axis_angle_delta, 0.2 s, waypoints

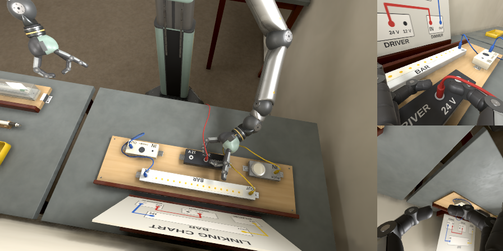R 477 -347 1064, 44 31 -84, -69 72 -10, 22, tips 0 -21 129, 23 103 129, 0 19 131, -23 103 129. L 663 275 933, 67 -69 -27, -71 -70 3, 23, tips 0 21 129, 23 -98 133, 0 -20 131, -23 -102 129. Base. Camera 937 195 1722, -46 -2 -89, -16 99 6

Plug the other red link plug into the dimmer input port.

right position: 0.0 0.0 0.0; gripper: 2.3; thumb: 0.0 0.0 0.0; index: 0.0 0.0 0.0; middle: 0.0 0.0 0.0; ring: 0.0 0.0 0.0
left position: -0.1 0.1 0.1; gripper: 2.3; thumb: 0.0 0.1 0.0; index: 0.0 -0.3 -0.3; middle: 0.0 0.0 0.0; ring: 0.0 0.0 0.0
base: 0.0 0.0 0.0
